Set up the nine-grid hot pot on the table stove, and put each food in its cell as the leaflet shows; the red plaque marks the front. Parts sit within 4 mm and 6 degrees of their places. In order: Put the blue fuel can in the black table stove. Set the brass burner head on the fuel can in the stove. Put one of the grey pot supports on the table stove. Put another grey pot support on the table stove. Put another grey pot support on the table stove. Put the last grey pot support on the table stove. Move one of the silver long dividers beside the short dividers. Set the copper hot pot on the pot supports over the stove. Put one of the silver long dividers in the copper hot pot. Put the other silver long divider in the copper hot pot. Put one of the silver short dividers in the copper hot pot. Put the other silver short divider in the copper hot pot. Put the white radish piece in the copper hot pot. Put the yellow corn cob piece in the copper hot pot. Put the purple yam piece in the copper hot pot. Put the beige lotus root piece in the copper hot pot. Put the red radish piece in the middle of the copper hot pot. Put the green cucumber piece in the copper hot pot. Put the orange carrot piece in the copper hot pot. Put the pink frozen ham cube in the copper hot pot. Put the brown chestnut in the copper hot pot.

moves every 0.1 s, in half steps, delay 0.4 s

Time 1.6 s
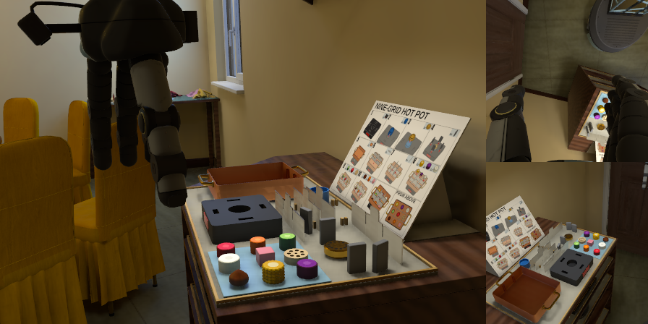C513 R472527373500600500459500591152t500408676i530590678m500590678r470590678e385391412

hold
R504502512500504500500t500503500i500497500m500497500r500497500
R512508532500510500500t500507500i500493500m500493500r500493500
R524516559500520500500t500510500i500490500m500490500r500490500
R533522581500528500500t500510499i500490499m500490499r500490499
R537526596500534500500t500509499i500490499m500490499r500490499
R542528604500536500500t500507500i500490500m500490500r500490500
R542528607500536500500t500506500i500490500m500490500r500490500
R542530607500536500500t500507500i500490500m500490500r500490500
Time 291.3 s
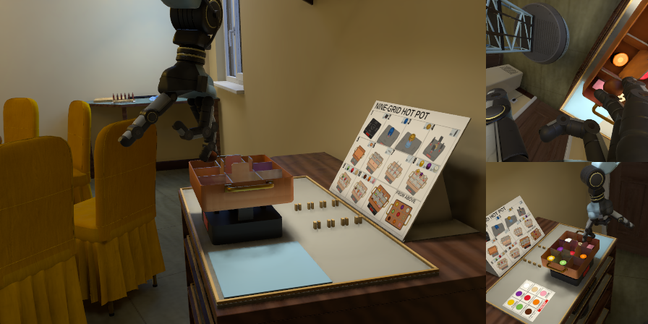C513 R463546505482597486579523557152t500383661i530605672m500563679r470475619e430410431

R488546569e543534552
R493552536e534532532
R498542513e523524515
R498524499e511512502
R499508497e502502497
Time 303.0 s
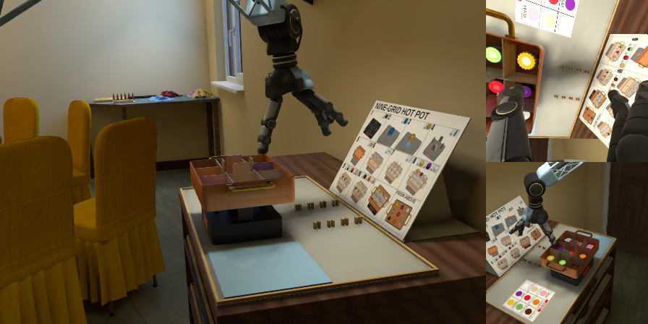C513 R531554551512599504595488530152t500407676i530625657m500590678r470624657e457439467

R500508500
hold
hold
hold
R499514497502502501500
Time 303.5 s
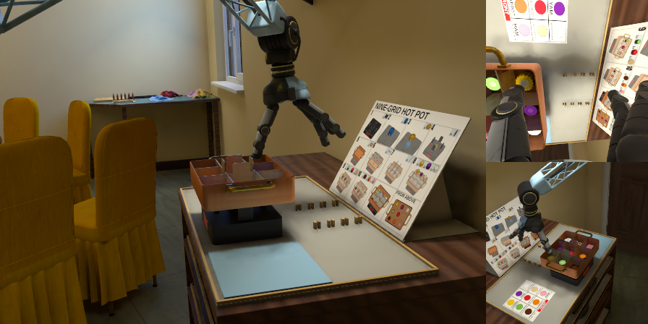C513 R530561555510600501598490517152t500407676i530625657m500590678r470624657e459442472

R499526497
R499534497
R500528500
R498516499
hold
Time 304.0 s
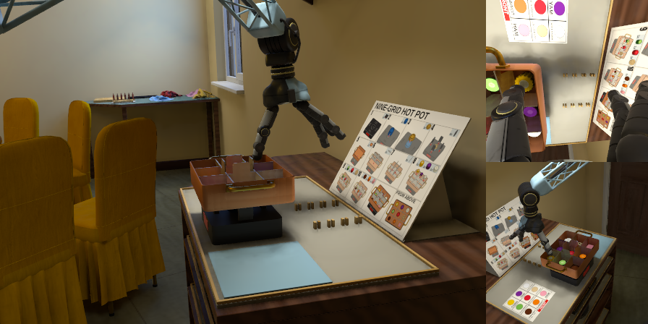C513 R529563555509600502598490517152t500407676i530625657m500590678r470624657e459443472

R499502497
R499502497
R501502496
R501500496
R501500496
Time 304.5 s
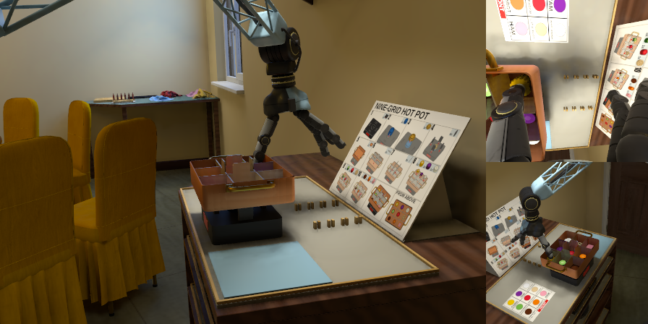C513 R529567555509600502598491517152t500407676i530625657m500590678r470624657e460445472

R499498497
R500488500
R500474500t500501500e496488492
R498462499e492482490
R499458494e489478491
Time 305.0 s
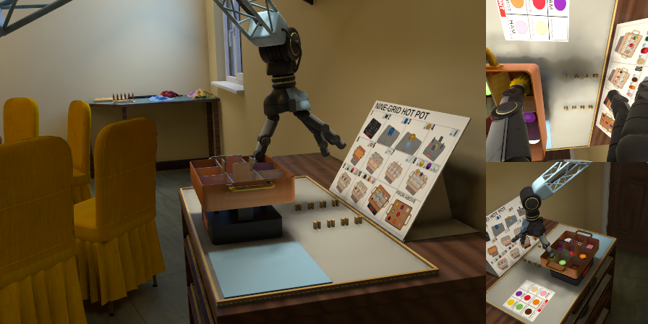C513 R529567554509600502598491517152t500407676i530625657m500590678r470624657e460445472

R500462493t500499500e489478491
R499470490e492482487
R499484490e495490489
Re498496496
hold
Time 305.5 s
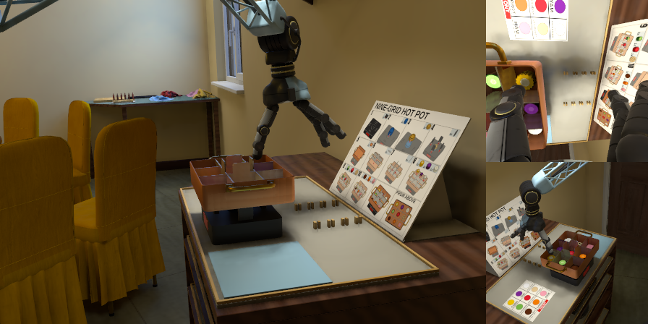C513 R529558553510600502598490517152t500407676i530625657m500590678r470624657e458440469

hold
hold
R498484492498498499500
R494468480499494497500
R486462452502486497500
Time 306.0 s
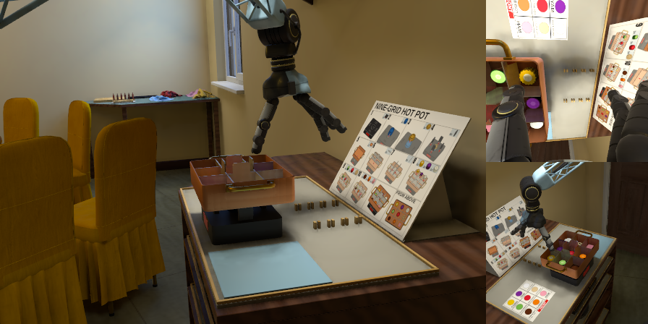C513 R529556552510600502598490517152t500407676i530625657m500590678r470624657e457439468

R478468424502478497500e475460421
R474480404501472496500e470460406
R470490396501470496500e468464403
R470500396502470497500
R472506398502472497500
R477516415502476497500
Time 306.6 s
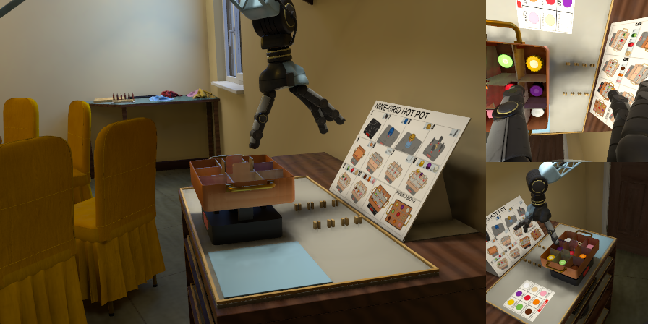C513 R526549541512599504595487528152t500407676i530625657m500590678r470624657e452430455

R482526436501482498500
R490534467502490501500e501516465
R497534486e510520488
R498522499e510514499
hold
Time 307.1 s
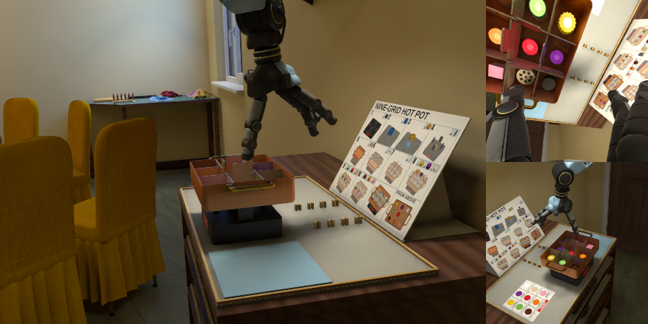C513 R519552515515598509584482551152t500407676i530625657m500590678r470624657e444424434

hold
hold
hold
hold
R503512499
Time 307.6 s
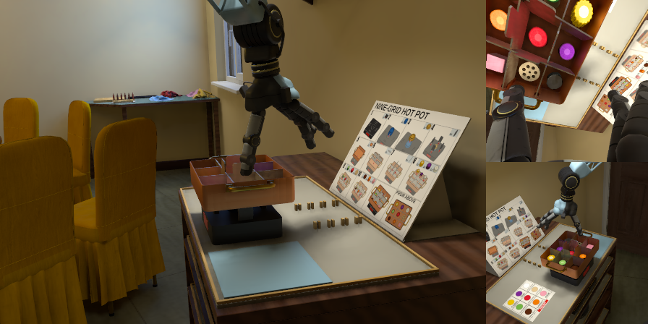C513 R518556514514599509583483552152t500407676i530625657m500590678r470624657e445426432

R504526498
R504534498
R501528498
R499514502
hold
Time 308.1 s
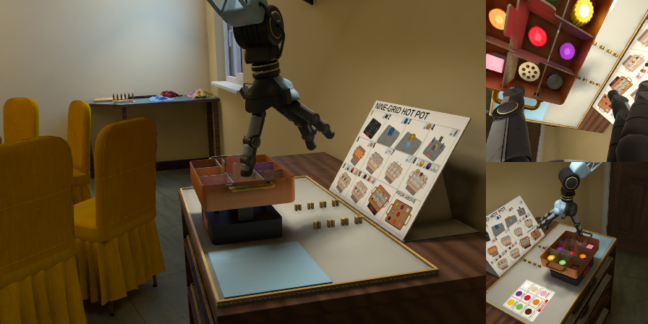C513 R519559513514599509584483552152t500407676i530625657m500590678r470624657e447428433

R499500497
R502500494
R500500493
R502500494
R502500494
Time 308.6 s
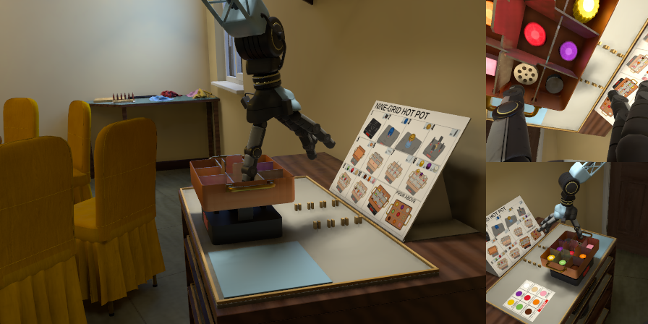C513 R519563513514599509583483552152t500407676i530625657m500590678r470624657e448429434

R502500494
R500500493
R500500493t500500499
R502500494
hold
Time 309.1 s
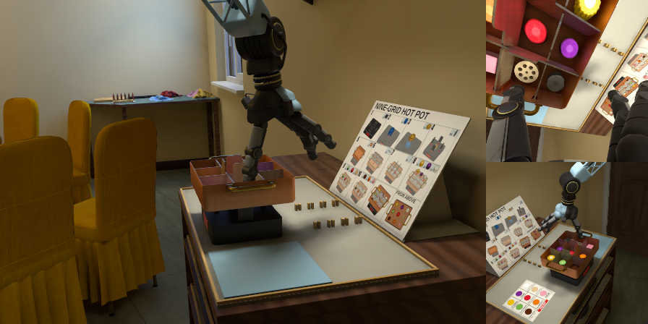C513 R519563512514599509584483552152t500407676i530625657m500590678r470624657e448429433

R500498500t500498499
R498494506e500502500
R499482509e497496501
R498470511e493490500
R499460509e488482500
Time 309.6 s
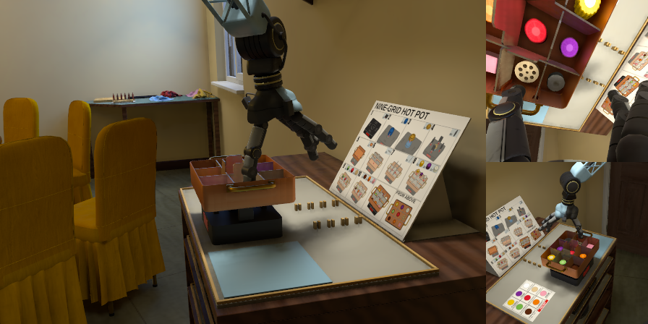C513 R519563511514599509584483552152t500408676i530625657m500590678r470624657e447429432

R498460506e487482498
R499472502e491488499
Re497498498
hold
hold
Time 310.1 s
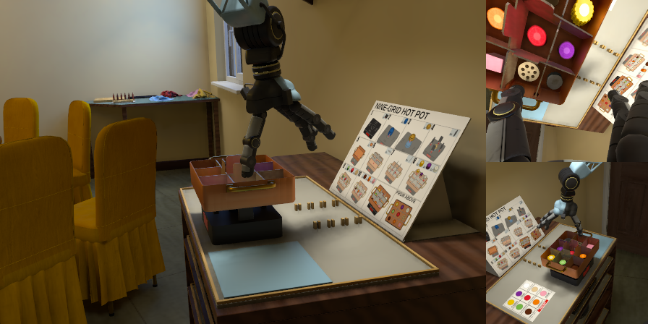C513 R519555513515599509583483552152t500407676i530625657m500590678r470624657e445426432

hold
R499484502t500501500
R495468504499500502500
R478452515500500507500
R461450527501500513500
R446454539502498516500e491490499
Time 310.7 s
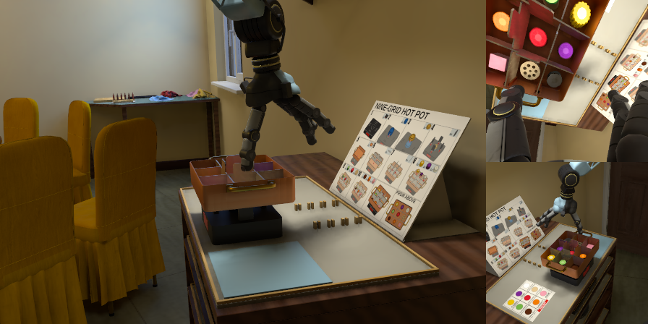C513 R519554513514599509583483552152t500407676i530625657m500590678r470624657e444425432

R438460543502498518500
R437462545501498520500
R442464541502500518500
R454472534502500516500
R466482523502500511500
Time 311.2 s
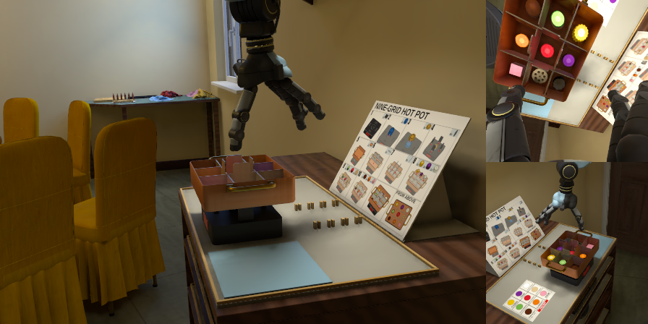C513 R510542519506599510584489553152t500408676i530625657m500590678r470624657e441421432

R483492511
hold
R500498500501500503500
hold
hold
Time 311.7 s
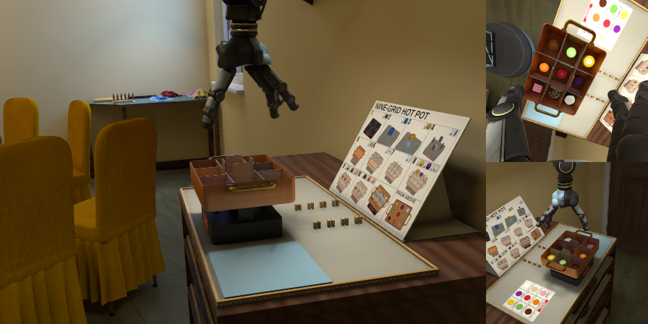C513 R498535528494599511585499553152t500408676i530625657m500590678r470624657e440419434

hold
hold
hold
hold
hold
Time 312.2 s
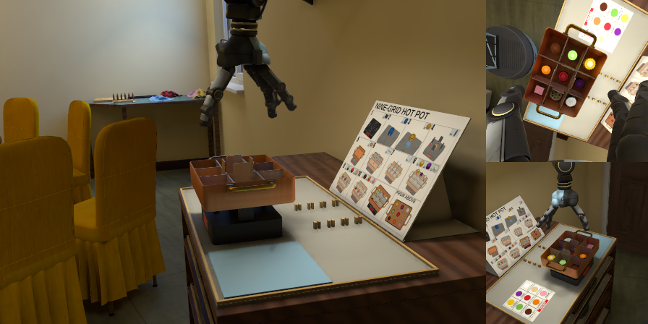C513 R497535528492599512585500553152t500408676i530625657m500590678r470624657e441420434

hold
hold
hold
hold
hold
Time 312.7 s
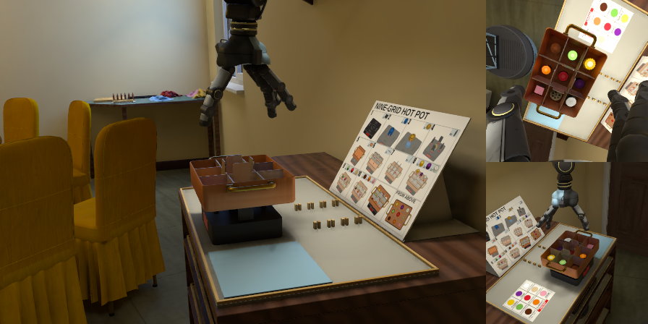C513 R497535528492599512585500553152t500408676i530625657m500590678r470624657e441420434

hold
hold
hold
hold
hold
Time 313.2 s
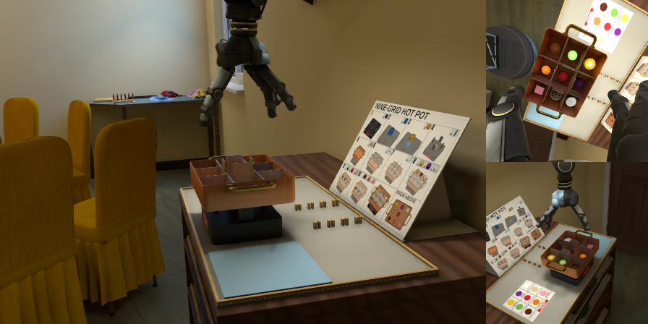C513 R497535528492599512585500553152t500408676i530625657m500590678r470624657e441420434

done
